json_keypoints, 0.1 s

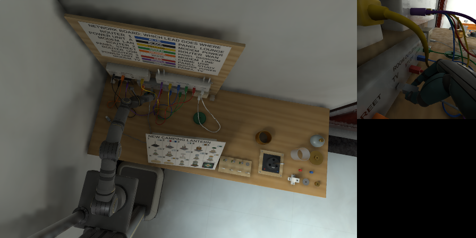R 710 -67 79, 68 1 -73, 1 -100 0, 5, tips 12 27 105, 13 50 106, 6 38 52. Base. Camera 324 -296 1356, 19 2 -98, 18 -98 1
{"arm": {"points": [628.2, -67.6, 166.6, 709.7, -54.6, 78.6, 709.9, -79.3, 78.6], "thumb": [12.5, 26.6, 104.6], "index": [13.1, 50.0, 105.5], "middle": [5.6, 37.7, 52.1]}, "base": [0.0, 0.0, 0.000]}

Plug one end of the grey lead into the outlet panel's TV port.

{"arm": {"points": [632.5, -67.5, 167.2, 714.0, -56.7, 79.2, 714.1, -76.7, 79.2], "thumb": [13.7, 37.2, 101.5], "index": [15.2, 38.8, 101.6], "middle": [5.5, 37.7, 52.0]}, "base": [0.0, 0.1, 0.000]}
